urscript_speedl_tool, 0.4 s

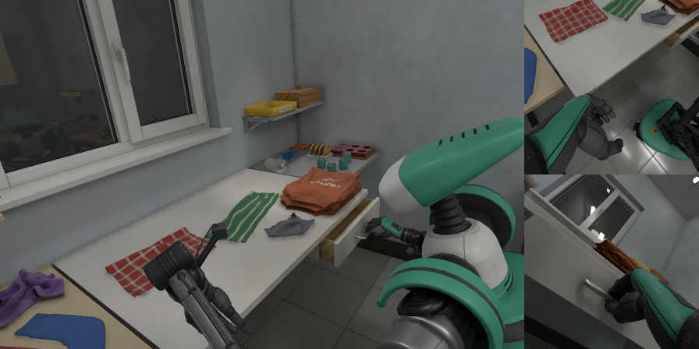R 391 752 1205, -66 53 52, -43 -85 31, 0, tips 15 43 123, 21 53 124, 5 50 125, -13 56 121, -28 58 110. L -91 493 488, 63 77 -13, 46 -50 -73, 40, tips 15 -20 124, 21 -75 126, 4 -74 125, -13 -75 122, -28 -77 109. Base. Camera 1442, -3 35 94, 100 9 0

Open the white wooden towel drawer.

speedl(in_tool([0.001, -0.014, -0.023, 0.00, 0.00, 0.00]), a=5) # right
rq_move(255) # right
set_thumb([0.000, 0.000, 0.000]) # right
set_index([0.000, 0.000, 0.000]) # right
set_middle([0.000, 0.000, 0.000]) # right
set_ring([0.000, 0.000, 0.000]) # right
set_little([0.000, 0.000, 0.000]) # right
speedl(in_tool([0.000, 0.000, 0.000, 0.00, 0.00, 0.00]), a=5) # left
rq_move(149) # left
set_thumb([0.000, 0.000, 0.000]) # left
set_index([0.000, 0.000, 0.000]) # left
set_middle([0.000, 0.000, 0.000]) # left
set_ring([0.000, 0.000, 0.000]) # left
set_little([0.000, 0.000, 0.000]) # left
set_base([0.000, 0.000, 0.000])
